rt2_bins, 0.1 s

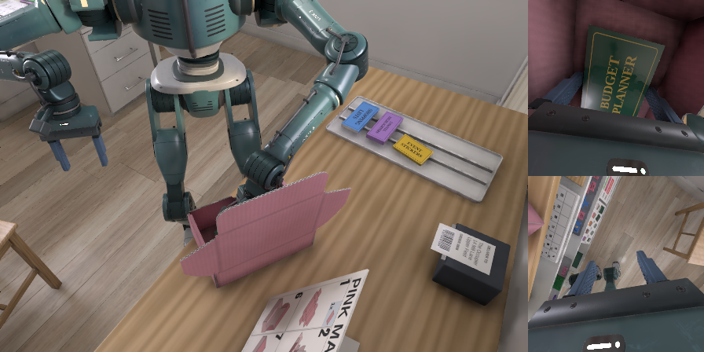R 386 -259 160, 21 1 -98, 2 -100 0, 70. L 543 88 20, 5 -13 -99, -95 -31 0, 110. Base. Camera 1003 36 744, -65 11 -75, 17 99 0

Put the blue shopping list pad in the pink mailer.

0 128 128 128 128 128 128 93 128 128 137 128 128 128 0 128 128 128
